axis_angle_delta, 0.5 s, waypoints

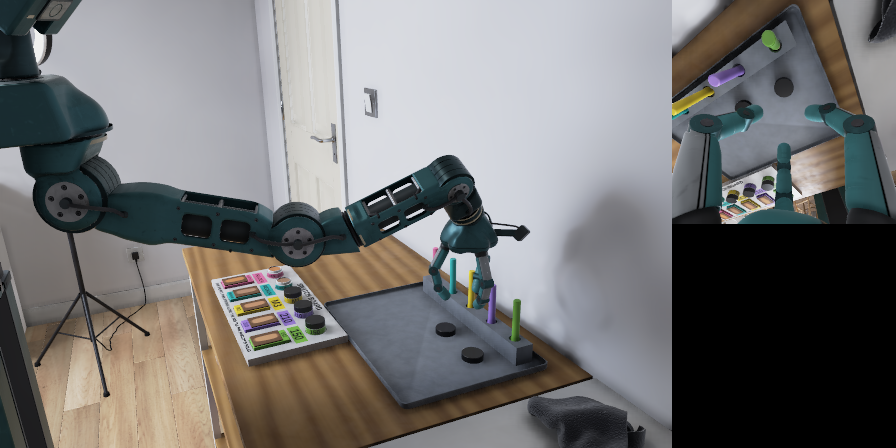R 704 -113 141, -1 0 -100, -87 -49 1, 57, tips 0 -37 152, 32 18 152, -33 19 153. Base. Camera 170 -941 618, 31 89 -32, 94 -34 -6

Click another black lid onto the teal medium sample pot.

position: 0.6 -0.6 -9.1; rotation: 0.11 -0.98 -0.15 0.6; gripper: 5.7; index: 0.0 0.0 0.0; middle: 0.0 0.0 0.0
